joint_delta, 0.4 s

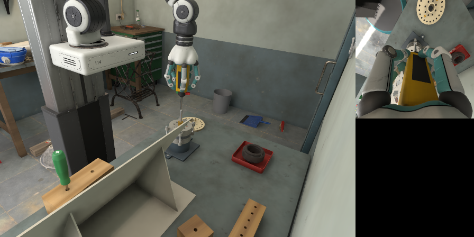R joints -15 12 130 0 38 31, 437 100 1097, -1 0 -100, 96 -29 -1, 39, tips 0 -29 146, 26 -9 146, 17 22 146, -15 21 146, -26 -10 146. Torso joints 844. Base. Camera 852 -571 1408, -46 73 -50, 83 55 4

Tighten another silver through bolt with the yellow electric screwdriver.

R499520501500478499485t500531481i462511472m476465470r524467470l538516471 B500500500
